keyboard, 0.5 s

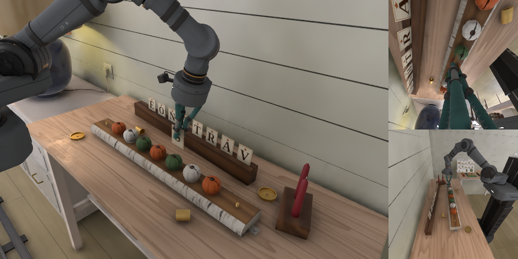R -35 413 708, -20 96 18, 26 23 -94, 7. Base. Camera 570, 1 49 87, 100 -3 0

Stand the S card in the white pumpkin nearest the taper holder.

> d47 f9 s64 x1
